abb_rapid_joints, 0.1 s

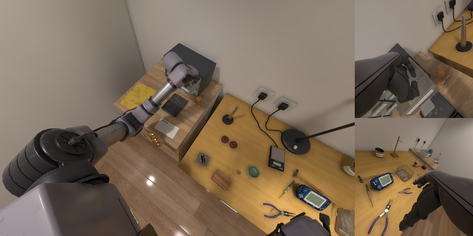R joints 10 6 118 -26 -98 48, 469 -383 960, 14 -3 -99, 55 -83 10, 96, tips 15 -12 123, 26 105 124, 5 106 125, -16 106 122, -40 102 103. L joints 22 23 101 22 -86 3, 567 391 938, -1 0 -100, -100 2 1, 2, tips 16 -34 109, 22 -59 110, 5 -44 75, -11 -40 66, -27 -38 60. Torso joints 616. Base. Camera 198 48 1547, 27 34 -90, 78 -63 0
T_ROB_R: MoveAbsJ [10.1,6.1,118.4,-25.8,-97.6,47.8], vmax, fine, tool0;
T_ROB_R: g_MoveTo 96.0;
T_ROB_R: Set_thumb [15.0,-12.0,123.1];
T_ROB_R: Set_index [25.9,105.4,124.4];
T_ROB_R: Set_middle [5.0,106.3,125.3];
T_ROB_R: Set_ring [-16.1,106.2,121.7];
T_ROB_R: Set_little [-39.7,102.0,103.2];
T_ROB_L: MoveAbsJ [21.5,22.7,101.0,22.3,-85.5,3.3], vmax, fine, tool0;
T_ROB_L: g_MoveTo 1.7;
T_ROB_L: Set_thumb [15.6,-34.5,108.9];
T_ROB_L: Set_index [21.9,-58.8,109.8];
T_ROB_L: Set_middle [5.0,-43.7,74.8];
T_ROB_L: Set_ring [-11.3,-40.1,66.5];
T_ROB_L: Set_little [-27.0,-37.6,60.0];
Set_torso [615.5];
Set_base [0.0,0.0,0.0];

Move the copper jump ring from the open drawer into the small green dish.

T_ROB_L: MoveAbsJ [20.7,22.4,100.2,21.9,-83.9,3.0], vmax, fine, tool0;
T_ROB_L: g_MoveTo 1.9;
T_ROB_L: Set_thumb [15.7,-34.1,108.4];
T_ROB_L: Set_index [21.8,-58.2,109.6];
T_ROB_L: Set_middle [5.0,-43.5,74.6];
T_ROB_L: Set_ring [-11.3,-40.1,66.8];
T_ROB_L: Set_little [-27.0,-37.6,59.6];
Set_base [0.0,-0.2,0.0];
